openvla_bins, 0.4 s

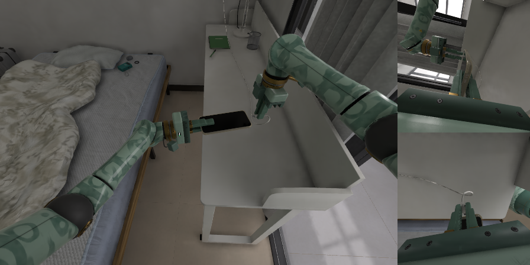R 206 -64 613, -6 65 75, 20 75 -63, 10. L 38 -29 608, 98 -15 12, 1 65 76, 10. Camera 1360, 0 -65 -76

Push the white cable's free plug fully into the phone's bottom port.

125 131 133 128 124 128 1 128 128 128 128 128 128 1
